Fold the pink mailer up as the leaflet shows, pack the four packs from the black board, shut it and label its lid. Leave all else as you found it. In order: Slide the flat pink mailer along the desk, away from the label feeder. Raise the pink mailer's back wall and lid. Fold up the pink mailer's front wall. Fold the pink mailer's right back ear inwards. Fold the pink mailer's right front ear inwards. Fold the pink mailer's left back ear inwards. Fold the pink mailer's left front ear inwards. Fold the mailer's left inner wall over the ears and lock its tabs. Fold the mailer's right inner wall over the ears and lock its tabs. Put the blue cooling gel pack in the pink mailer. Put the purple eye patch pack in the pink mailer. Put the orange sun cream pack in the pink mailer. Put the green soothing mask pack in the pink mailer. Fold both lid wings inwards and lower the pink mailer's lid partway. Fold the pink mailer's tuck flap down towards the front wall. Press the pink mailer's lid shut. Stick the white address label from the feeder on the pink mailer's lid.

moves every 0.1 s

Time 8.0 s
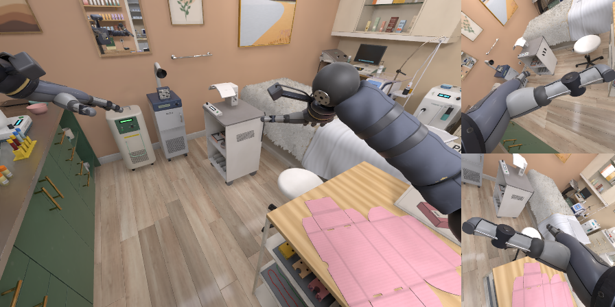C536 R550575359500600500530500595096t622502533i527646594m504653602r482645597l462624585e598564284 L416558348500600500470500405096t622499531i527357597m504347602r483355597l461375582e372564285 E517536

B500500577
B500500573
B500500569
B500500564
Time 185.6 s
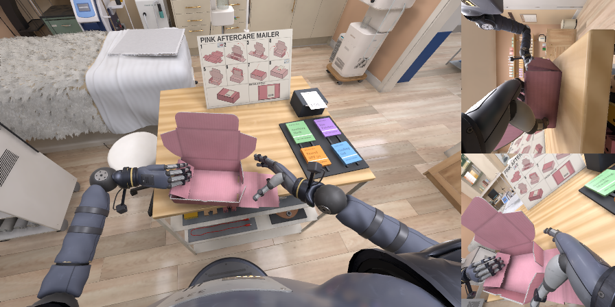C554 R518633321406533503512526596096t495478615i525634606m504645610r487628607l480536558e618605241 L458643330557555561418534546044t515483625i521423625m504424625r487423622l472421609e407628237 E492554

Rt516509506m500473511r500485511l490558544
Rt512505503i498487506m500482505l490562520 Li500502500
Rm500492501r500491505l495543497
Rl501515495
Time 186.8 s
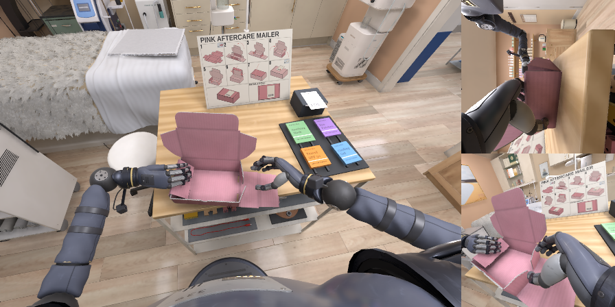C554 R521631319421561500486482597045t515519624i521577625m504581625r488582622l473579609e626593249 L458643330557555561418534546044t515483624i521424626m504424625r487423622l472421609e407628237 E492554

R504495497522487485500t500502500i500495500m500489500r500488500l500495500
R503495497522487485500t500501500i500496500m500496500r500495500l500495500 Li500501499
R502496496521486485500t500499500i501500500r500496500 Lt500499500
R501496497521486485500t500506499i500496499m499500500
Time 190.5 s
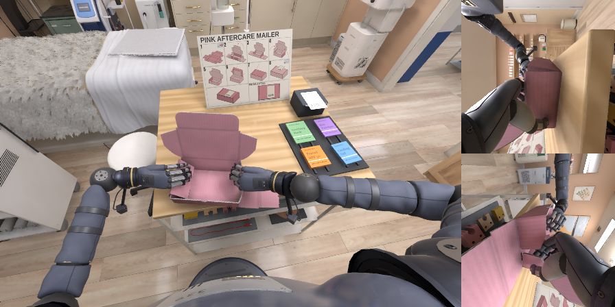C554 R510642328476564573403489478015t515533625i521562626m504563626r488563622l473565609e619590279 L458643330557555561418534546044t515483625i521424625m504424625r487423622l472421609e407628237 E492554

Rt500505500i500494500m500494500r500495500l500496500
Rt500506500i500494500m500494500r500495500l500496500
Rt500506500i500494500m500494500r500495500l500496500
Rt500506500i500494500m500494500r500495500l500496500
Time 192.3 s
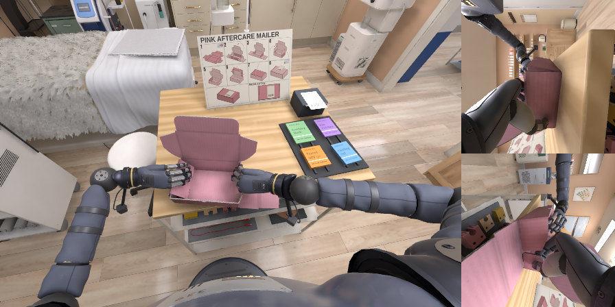C554 R510643327476563574403489477000t514541624i520554625m504554625r487553622l473551609e618591278 L458643330557555561418534546044t515483624i522424625m504424625r487423622l472421609e407628237 E492554

R500506496 Lt501499500
Rm500497499 Lt501499501i499501500
R501504499
hold
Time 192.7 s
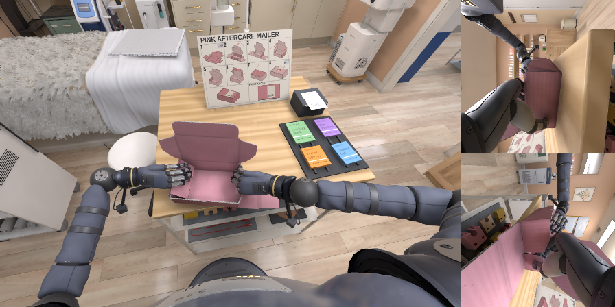C554 R510644326476563574403489477000t514541624i520554625m504554625r487553622l473551609e618592277 L458643330557555561418534546044t515483625i521424625m504424625r487423622l472421609e407628237 E492554

hold
L500501500500499501500t500498499m500502500r500503500l500504500
Rt505526488i500486494m500495498r501493497 L500501500500498502500i500501500m500505500r500505500l500506500
Rt507533483i500482492m500493497r502492496 L500501500500497503500r500505500l500506500
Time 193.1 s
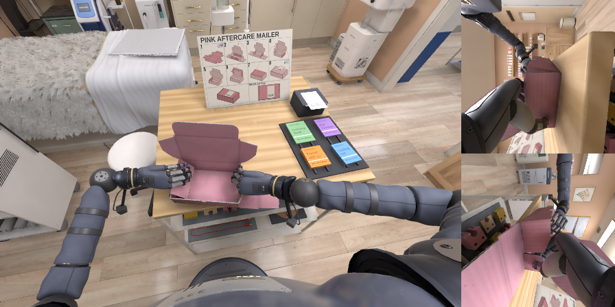C554 R510644326476563574403489477000t514541624i520554625m504554625r487553622l473551609e618592277 L458644330555555562417533545042t515482624i521424625m504426625r487426622l472425609e407628237 E492554

Rt507534482 L499500501500496504500m500504500r500506500l500506500
Ri501481491 L499500501500497503500t500501500m500504500r500505500l500505500
R500502500i503480491m501492496 L500501500501497503500t500501500i500501500m500504500r500506500l500505500
L500501500501497503500m500504500r500506500l500505500
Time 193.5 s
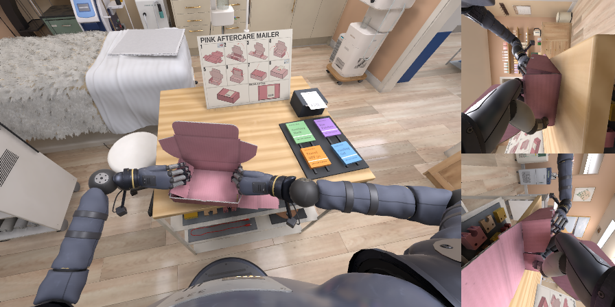C554 R510644326476563574403489477000t513542624i519554625m503554625r488554622l473551609e618592277 L457644330549557565413528541039t515482624i521423626m504432625r487433622l472432609e407628235 E492554

Rt507532483 L499501500500497503500m500504500r500506500l500505500
L499501501500496503500m500502500r500506500l501505500
Ri498481492m501493497 L500501501500496504500t501487498i500507499m500503499r500497500l501497500
L499501501500497503500t502474493i500514497m500506497
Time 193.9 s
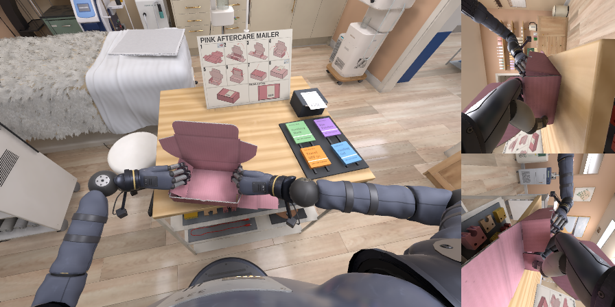C554 R510644326476563574403489477000t514542624i521554626m504554625r488553622l473551609e618592277 L457644331542560568410523536030t516475623i520426625m504434625r487437622l473435609e406628233 E492554

L499501500500497503500t503466489i500518496m501509497l500495500
R501504500 L500501500500497503500t502477492i500513497m501506497
R501504500 L501500500501497503500t503477492i500514497m500510498r500503500l500503500
L501500500501497503500t503476491i500514496m500510497
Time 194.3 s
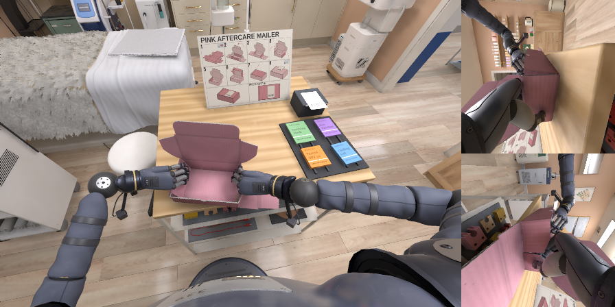C554 R510644326476563574403489477000t514542624i521554626m504554625r488553622l473551609e618592277 L456644331536561570407519532017t515467622i521433624m504437624r487436622l473433609e406628231 E492554

L501501501500497503500t503474490i499517496m500512497r500505500l500505500
L500501501500498502500t504473489i499517495m501513496r500505500l500505500
Lt504472488i499517495
Lt504471488r500503500l500503500
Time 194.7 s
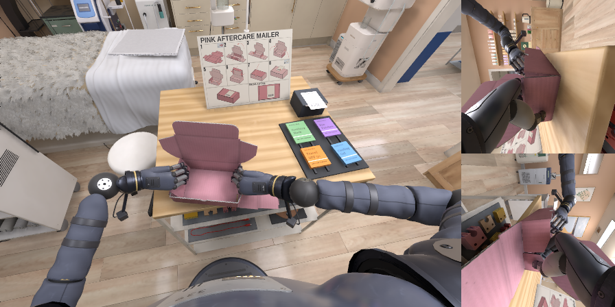C554 R510644326475563574403489477000t514542624i521554626m504554625r488553622l473551609e618592277 L456645331534562571406517530016t515467623i521434625m505439625r487441622l472439609e406628230 E492554

hold
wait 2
Rt508532483i498480490 L500500501
hold
hold
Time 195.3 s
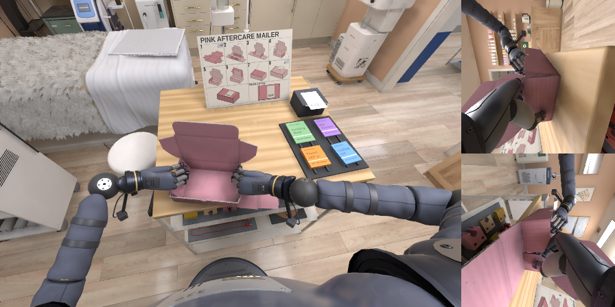C554 R510644326475563574403489477000t515542624i523554626m504554625r488553622l473551609e618592277 L456645331534562571406517530016t515467623i521434625m505438625r487442622l472440609e406628230 E492554

Ri497482491
R501504499500500500500 Lt503480493i500511497m500509497
R501504500501500500500 L500499500500502498500t501495499i500503500m500502500
R501504500503501500500i502480490r501492496 L501499499500504497500t500501500i500499500m500499500r500499500l500499500
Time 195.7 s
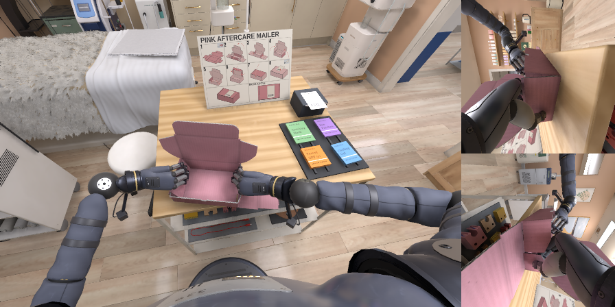C554 R510644326475562575403489477000t514542624i516554625m504554625r488553622l473551609e618593277 L456644331535561571407518531018t516469624i521433625m505438626r487442622l472440609e406628231 E492554

R501503500503501500500 L501499499499505497500t500502500i500498500m500498500r500497500l500497500
R501504500503500501500 L502499499499505496500t500502499i500497499m500497499r500495500l500496500
R501504500504500501500 L502499499499505496500t500505500i500496500m500493500r500493500l500493500
R501504499504501500500i498481491 L502499499500505496500t500510500i500489500m500488500r500486500l500488501
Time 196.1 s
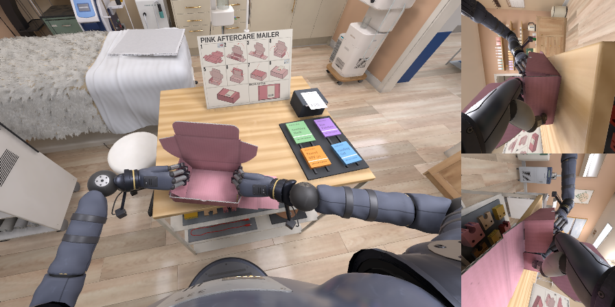C554 R510644326475557578403490476000t515542624i521554625m504554625r488553622l473551609e618595273 L457644330543560567410523537028t516474624i521428625m505434625r487437622l472435609e406627233 E492554

R501504499504500500500 L502500498500505497500t500510500i500489500m500491500r500487500l500488500
R501504499503500500500 L502499499500504497500t499508501i500490500l500491500
R501505499503500500500 L501499499499504497500t500502501
R500505499504500501500 L501499500500504497500t500499500
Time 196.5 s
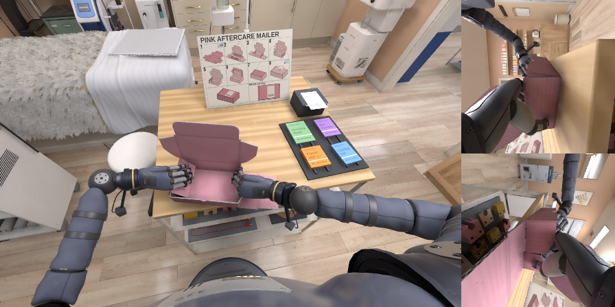C554 R510644326475553581403491476000t515542624i522554625m504554625r488554622l473551609e618597270 L458643329550558564413527542049t515484624i521416625m504425625r487424622l472423609e406627235 E492554

L501500500500503498500
Lt500498500i500501500
Lt500499500i500504500
Li500505500
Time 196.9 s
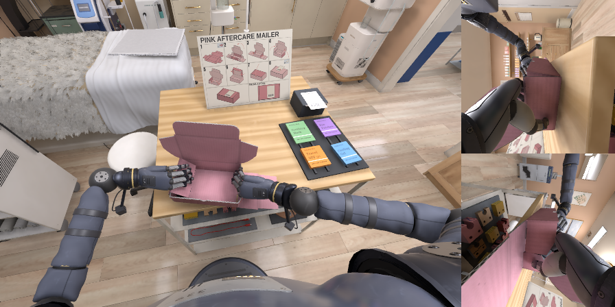C554 R510644326475551582403491476000t515542624i522554625m504554625r488554622l473551609e618598269 L458643329553557563416529545048t515483624i521415625m504425625r487424622l472423610e406627236 E492554

L500500500t500493499i500503500m500502499r500502499l500501500
Lt501482497i500507500m500505499
Lt502474494i500511499m500507498
Lt503477494
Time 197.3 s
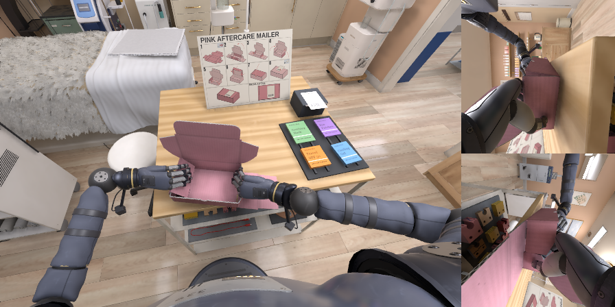C554 R510644326475551582403491476000t516542624i522554625m504554625r488553622l473551609e618598269 L458643329553557563415529545040t514479624i521420625m504428625r487425621l472423610e406627236 E492554

Lt503482496i500507499m500504500r500504500l500504500
Lt502489498i500501500m500501501
Rt506531484r501491495 Lt502493499i500498500m500499501
Lt501496500i500496501m500498501
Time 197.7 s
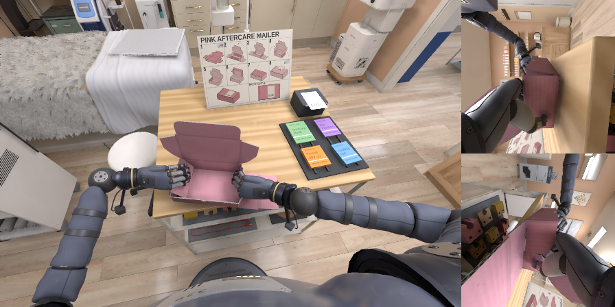C554 R510644326474551582403491476000t516542624i522554625m504554625r488553622l473551609e618598269 L458643329552557563415529544033t515477624i521425625m504432624r487429621l472427610e406627236 E492554

R500505500503501499500 Lt501497500
R501506500504501499500 Lt501498499i500498500m500498500
R501507500505500500500 Lt501498500
R501509500505499500500 Li500499500
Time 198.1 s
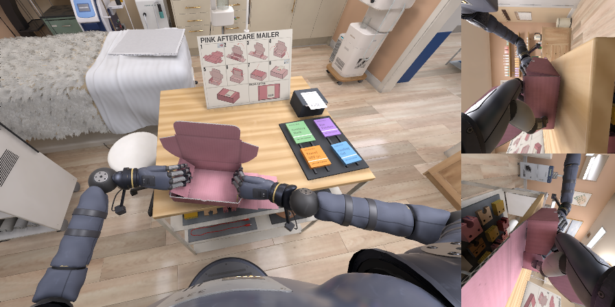C554 R510644326474549583403491475000t516542624i522554625m504554625r488553622l473551609e618599268 L458643329553557563415529545039t515479624i521421625m504430625r487429621l472427610e406627236 E492554

R501510501504498500500t504533482m501492495r500495498 Lt501498500
R501510501504498499500
R501511501504498499500
R501511502504498499500
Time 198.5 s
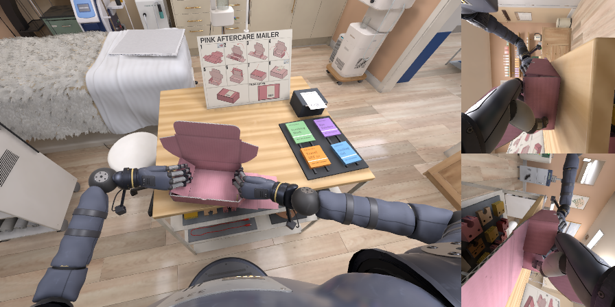C554 R510644326471549582404491472000t515542624i522554625m504554625r487554622l473551609e618598269 L458643329553557563415529545041t515481625i521420625m504430625r487429621l472427610e406627236 E492554

R501512502504498499500 Lt501497500
R501512502504498499500
Lt501497500
R501512502
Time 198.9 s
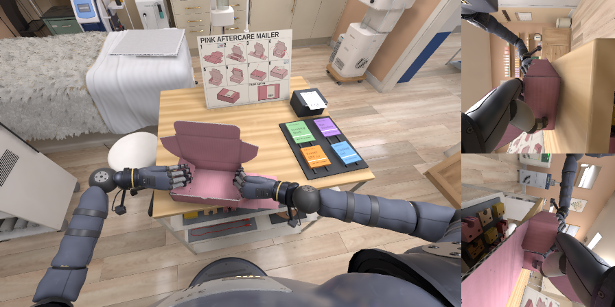C554 R510644326468549582405491469000t515542624i522554626m504554625r487554622l473551609e619597269 L458643329553557563416529545042t514481625i521420625m504430625r487429621l472427610e406627236 E492554

hold
hold
L500501502500499501500t502494499i500501500
L499502503500498502500t503483497i500506500m500503500
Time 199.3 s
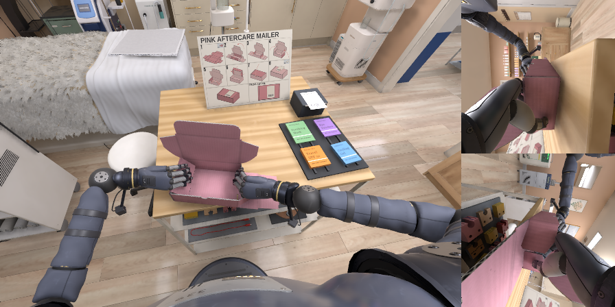C554 R510644326469549582405491469000t515543624i522554626m504554625r487554622l473551609e619597269 L458643330552557563415528544040t514480624i521420625m504430625r487429621l472427610e406627236 E492554

L499502503500497502500t504471492i500513498m500506499
L499502503500497502500t504465487i500518496m500509497
L500502502499497503500i500514497
L502501502500498502500t505467487i500512498m500507498r500504500l500504500
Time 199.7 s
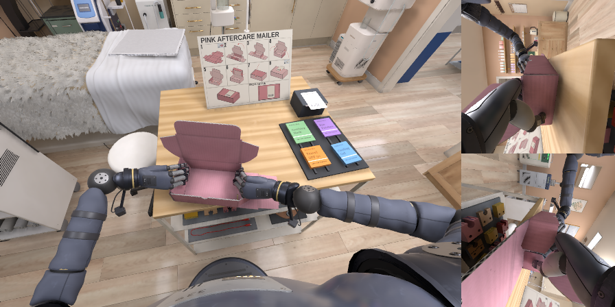C554 R510644326468549582405491469000t515543624i522555626m504554625r487554622l473551609e619597269 L457644331545560566411524539019t514470623i521434623m504438622r487430621l472427610e406627235 E492554

L502501502500498502500i500507499r500505500l500505500
L502501502500498502500t505468487i500507499m500505500r500505500l501505500
L501501502500498502500t505467486i500507498m500506499r500505500l501505500
L501501503501499501500m500507498
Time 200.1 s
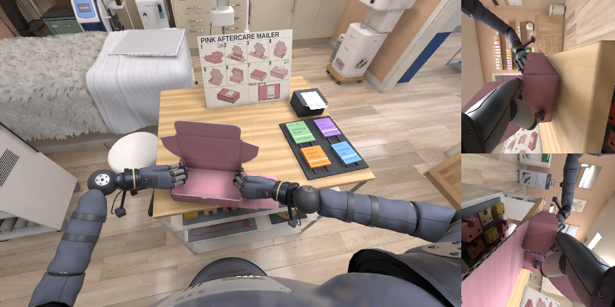C554 R510644326469549582405491469000t515543624i522555626m504554625r487554622l473551609e619597269 L456644331540561568409520535011t515466623i521439623m504441623r487436621l473434610e405627234 E492554

L501502503501499501500t505468486i500507499m500508498r500504500l500504500
L501501503500499502500m500508498
L501501503500498502500t505469485m500508497r500503500l500503500
L501501503501498501500t505469485i499505499m500509497r500503500l500503500
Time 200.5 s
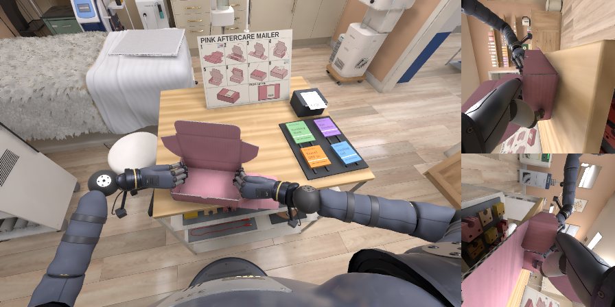C554 R510644326469549582405491469000t515543624i522555626m504554625r487554622l473551609e619597269 L456645332535562570407517531005t515462623i521442623m504443623r487440621l473438610e405627233 E492554

hold
Li500506498m501511496r501504499l500502500
hold
hold
Lt505469485m500512495l500501500
L501500502
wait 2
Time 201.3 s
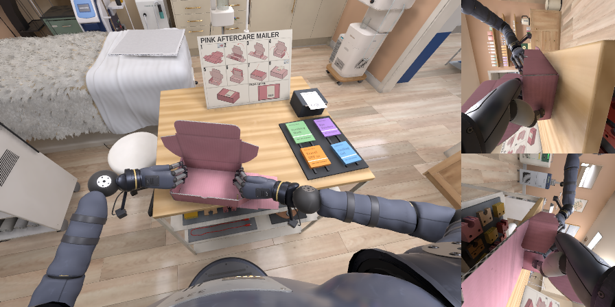C554 R510644326469549582405491469000t515543624i522555626m504554625r487554622l473551609e619597269 L456645332534562570406516531004t515462623i521442623m503443624r488441621l472441610e405627233 E492554

L501498503
L501497503
L501497502
L501497502i499505499m501513494r500504498
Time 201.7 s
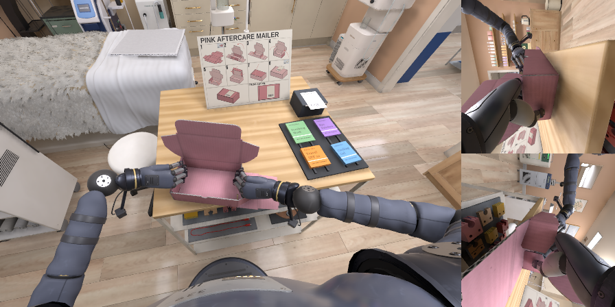C554 R510644326469548582405491469000t515543624i522555626m504554625r487553622l473551609e619597269 L456644332534562570406516531004t515462623i521442623m503443624r488441622l472441610e405627233 E492554

L500497502
L500497502
L500498503
L499499503500501499500
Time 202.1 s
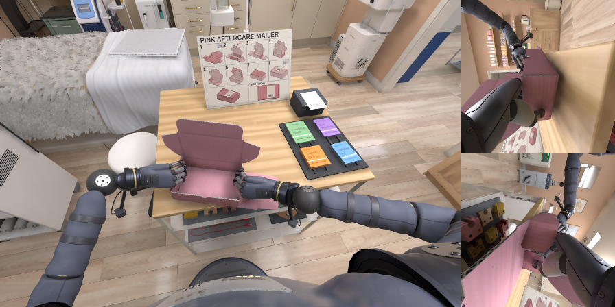C554 R510644326468548582405491469000t515543624i522555626m504554625r487553622l473551609e619597269 L456643332534562571406516531004t515462623i520443623m503443624r487441621l472441610e404627233 E492554

hold
L499500502i500504499m502514493
L499501502t505472487i500502499m502513493r500503499
L499504502500500499500t505476490i501500500m502512494
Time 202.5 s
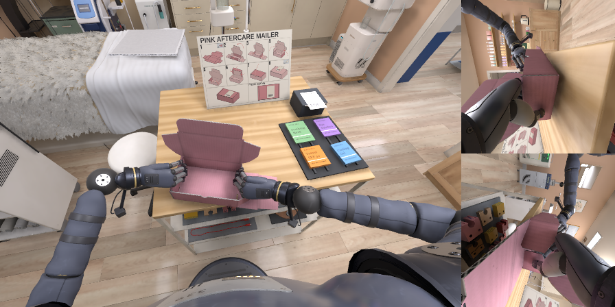C554 R510644326468548582405491469000t515543624i522555626m504554625r487553622l473551609e619597269 L456642332533563570406515531005t515462623i520442623m503443624r487441621l472441610e404627233 E492554

L499507502500499499500t504479491i500498500
L500509501500499500500t504481493i500498501m501511494
L501509501500499500500t503482493
L501509501500498500500t503484494i500499501r500502499
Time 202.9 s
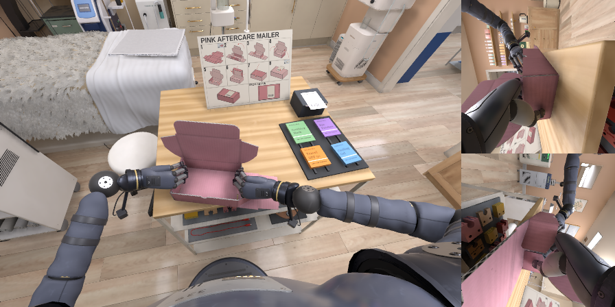C554 R510644326469549582405491469000t515543624i522555626m504554625r487554622l473551609e619597269 L456645332532562571406514530006t515462624i521440624m504443624r487442621l472441610e405627232 E492554

L502510501500498501500t502485494i500504498m500510495r500501500
L502513501500498502500t503485495
L501515501500498502500t503486495
Lt503484495i500501500m501504500r501502499
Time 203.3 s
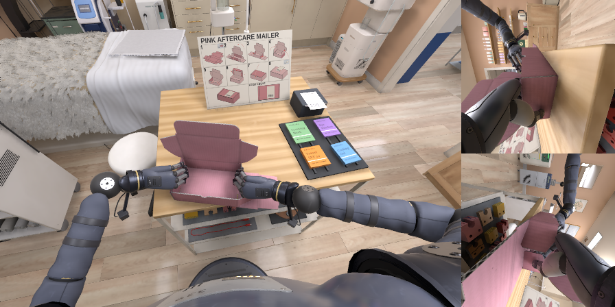C554 R510644327469549582405491469000t515543624i522555626m504555625r487554622l473551609e619597270 L455646333530563572405513528005t513462623i521442623m503443624r487441622l472441610e405627232 E492554

L501514502l500501499
hold
Lt504486495
Lt503489496m500504498r500502500l501501500
L502514502t501496499i500501500m500502499r500501500
L502515502t500501500i500499500m500499500r500499500l500499500
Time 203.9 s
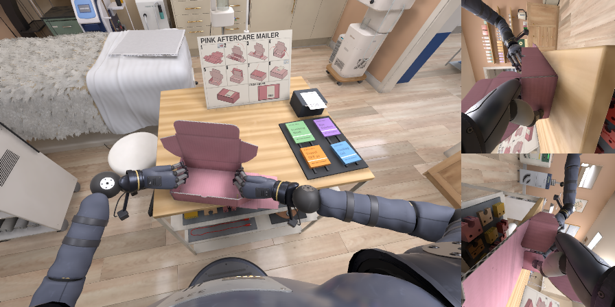C554 R510644327469548582405491469000t515543624i522555626m504555625r487554622l473551609e619597270 L455646333529564571405513527006t512462623i521441624m504442625r488441622l472441609e405627232 E492554

L502515502t501502500i500498500m500498500r500498500l500498500
L502516502t501503500i500496500m500496500r500496500l500497500
Lt501503500i500495500m500496500r500495500l500496500
L501516502t502506500i500495501m500495500l501493500
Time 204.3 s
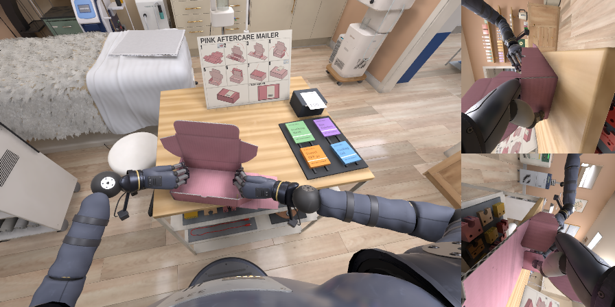C554 R510644327469548582405491469000t515543624i522555626m504555625r487554622l473551609e619597270 L455647332529565570405514527014t512466624i521437624m504438625r488437622l471438609e405627233 E492554

Lt502506500i500498501
L500517503i500500501r500499500
Lt501502501
hold
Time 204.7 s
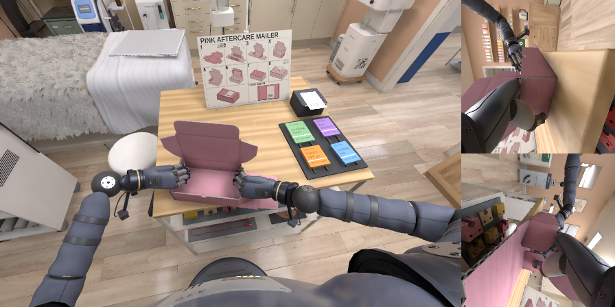C554 R510644327469548582405491469000t515543624i522555626m504555625r487554622l473551609e619597270 L455647333529566569405514526022t514472624i521435625m504435625r488434622l472432609e405627233 E492554

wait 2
R500511503t503525488i498485494m500493497r501495498 L501516503i500499500
R500509502t501509497i499495498m500498499r500498499
R500508502502500499500t500499500i500501500m500501500r500501500l500501500
R500506502t500498500i500502500m500502500r500502500l500503500
